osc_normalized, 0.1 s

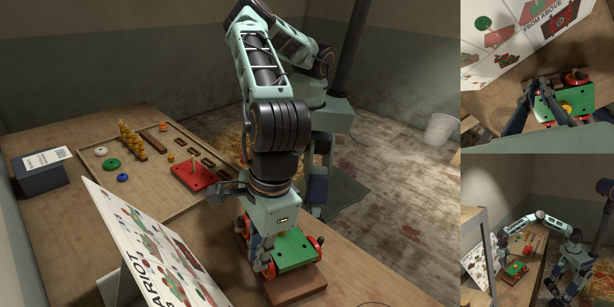R 636 -127 100, 1 2 -100, -87 -49 -1, 12. Base. Camera 935 -157 535, -82 -9 -56, -14 99 4

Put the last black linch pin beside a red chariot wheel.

[0.000, 0.000, 0.000, 0.000, 0.000, 0.000, 0.59, 0.000, 0.000, 0.000]
